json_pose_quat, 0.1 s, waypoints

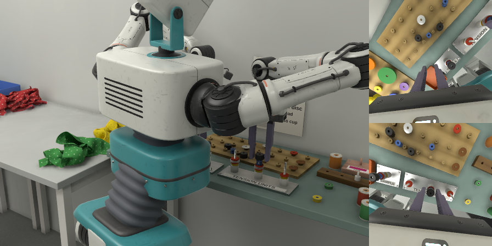R 317 -124 80, 0 0 -100, 39 -92 0, 35. L 300 110 86, 0 0 -100, -45 -89 0, 26. Base. Camera -616 -873 585, 62 72 -33, 76 -65 0
{"right": {"position": [0.317, -0.124, 0.080], "rotation": [0.001, -0.980, -0.201, -0.001], "gripper": 0.035}, "left": {"position": [0.300, 0.110, 0.086], "rotation": [0.000, 0.972, -0.233, 0.001], "gripper": 0.026}, "base": [0.000, 0.000, 0.000]}

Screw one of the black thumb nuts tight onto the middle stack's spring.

{"right": {"position": [0.318, -0.124, 0.081], "rotation": [0.002, -0.939, -0.343, -0.001], "gripper": 0.015}, "left": {"position": [0.300, 0.110, 0.087], "rotation": [0.000, 0.973, -0.230, 0.001]}, "base": [-0.001, 0.000, 0.000]}
